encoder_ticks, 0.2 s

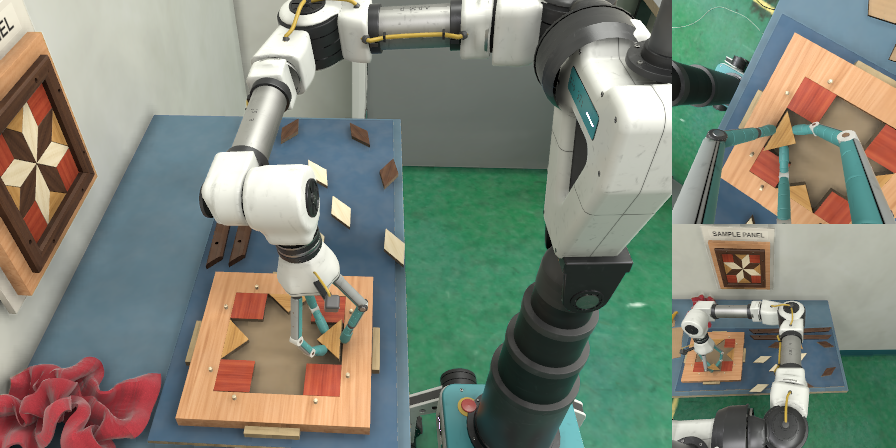R joints 87 13 -97 95 -87 84 -97, 382 94 42, -16 0 -99, 99 -2 -16, 28, tips 0 -20 199, 17 10 199, -17 10 199. Torso joints 339. Base. Camera 336 621 799, 4 -72 -70, -100 -4 -2
3043,2200,946,3133,1063,3002,941,28,0,-20,199,17,10,199,-17,10,199,339,0,0,2048

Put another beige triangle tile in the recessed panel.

3041,2200,945,3131,1060,3000,940,29,0,-21,199,18,10,199,-18,11,199,339,0,0,2048
